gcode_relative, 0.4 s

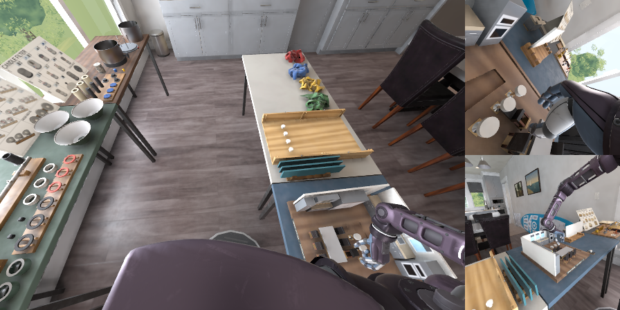R 197 -457 102, -10 26 -96, -95 -31 1, 37, tips 13 14 105, 20 64 105, 5 64 105, -8 33 55, -17 33 50. Base. Head 10 58. Camera 117 8 777, 52 9 -85, 17 -98 0

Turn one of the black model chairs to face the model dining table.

G91 G1 X-0.2 Y-0.7 Z-2.9 A0.0 B0.0 C0.0 S37.2
